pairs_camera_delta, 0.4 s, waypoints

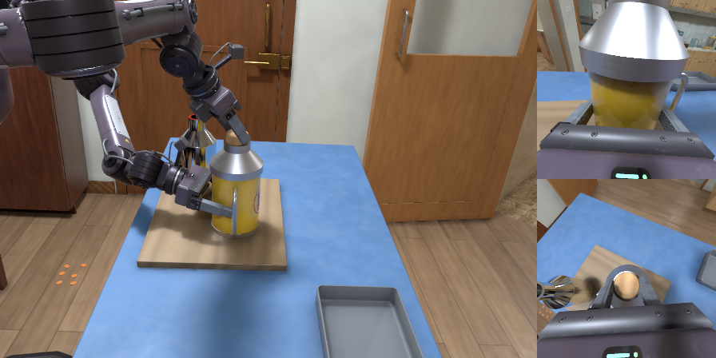R -64 -95 990, 43 61 67, 55 41 -73, 44. L -71 46 1063, 95 31 -3, -17 44 -88, 102. Base. Camera 613, 5 -89 -46

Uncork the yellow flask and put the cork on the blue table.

R: position x=+0 y=-28 z=-22 rotation rx=-0.2 ry=-0.4 rz=-0.3 grip=-10 | L: position x=+0 y=+0 z=-1 grip=-10 | base forward=+0 left=+1 turn_left=+0.0
